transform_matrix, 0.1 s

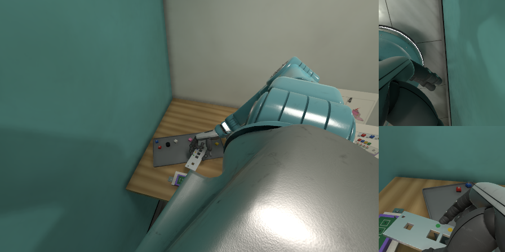R 252 -419 64, -6 64 -77, 99 10 1, 27, tips 16 18 124, 13 76 125, 7 45 63. L 220 240 -21, 80 -56 -24, 21 -12 97, 96, tips 15 12 123, 21 -106 124, 4 -106 125. Base. Head -58 48. Camera 77 -67 696, 36 -57 -74, -85 -53 0
right matrix: -0.086 0.995 -0.056 0.252 0.764 0.102 0.637 -0.419 0.639 0.012 -0.769 0.064; gripper: 0.027; thumb: 0.016 0.018 0.124; index: 0.013 0.076 0.125; middle: 0.007 0.045 0.063
left matrix: 0.568 0.208 0.796 0.220 0.823 -0.115 -0.557 0.240 -0.024 0.971 -0.236 -0.021; gripper: 0.096; thumb: 0.015 0.012 0.123; index: 0.021 -0.106 0.124; middle: 0.004 -0.106 0.125
base: 0.000 0.000 0.000
head: -1.012 0.836

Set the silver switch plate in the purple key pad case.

right matrix: -0.329 0.907 -0.263 0.247 0.697 0.421 0.581 -0.397 0.637 0.008 -0.770 0.067; gripper: 0.012; thumb: 0.019 0.057 0.111; index: 0.021 0.038 0.112
head: -1.009 0.836
